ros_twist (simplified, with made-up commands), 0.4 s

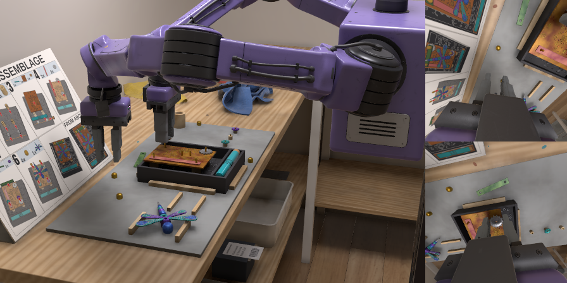R 524 8 83, 0 0 -100, 1 -100 0, 30. L 586 173 88, -1 0 -100, -97 -22 1, 25. Base. Camera 11 1278 597, 28 -89 -36, -95 -30 1

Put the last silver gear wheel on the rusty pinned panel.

right_twist: {linear: {x: -0.004, y: 0.003, z: -0.017}, angular: {x: 0.00, y: 0.00, z: 0.00}}
right_gripper: {position: 0.026}
left_twist: {linear: {x: 0.000, y: 0.000, z: 0.000}, angular: {x: 0.00, y: 0.00, z: 0.00}}
left_gripper: {position: 0.025}
cmd_vel: {linear: {x: 0.000, y: 0.000}, angular: {z: 0.000}}
